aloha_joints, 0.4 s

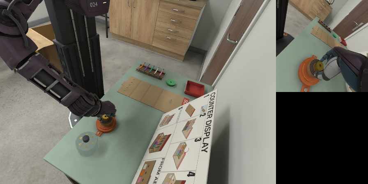R joints 74 55 -125 81 -33 36 74, 408 -244 65, 0 0 -100, 4 100 0, 22, tips 13 15 104, 13 64 106, 5 36 59, -8 34 51, -18 33 46. Torso joints 758. Base. Camera 712 -485 598, -39 60 -70, 78 62 10
[1.299, 0.962, -2.181, 1.417, -0.583, 0.622, 1.297, 0.28, 0.013, 0.015, 0.104, 0.013, 0.064, 0.106, 0.005, 0.036, 0.059, -0.008, 0.034, 0.051, -0.018, 0.033, 0.046, 0.758, 0.000, 0.000, 0.000]

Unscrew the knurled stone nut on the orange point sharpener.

[1.396, 1.051, -2.407, 1.808, -0.262, -0.280, 1.720, 0.27, 0.013, 0.016, 0.105, 0.012, 0.063, 0.106, 0.005, 0.037, 0.062, -0.008, 0.034, 0.055, -0.018, 0.033, 0.048, 0.757, 0.000, 0.000, 0.000]
